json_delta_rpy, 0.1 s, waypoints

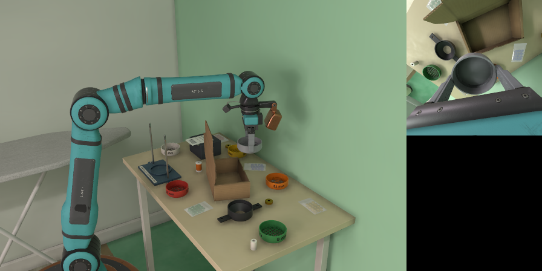R 664 -283 230, 0 0 -100, 59 81 0, 91. Camera -273 -1287 870, 54 74 -41, 80 -60 -3

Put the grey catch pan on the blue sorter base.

{"arm": {"position": {"x": -17.4, "y": 85.2, "z": 73.6}, "rotation": {"roll": 0.2, "pitch": 0.3, "yaw": 1.4}, "grip": 0.77}}
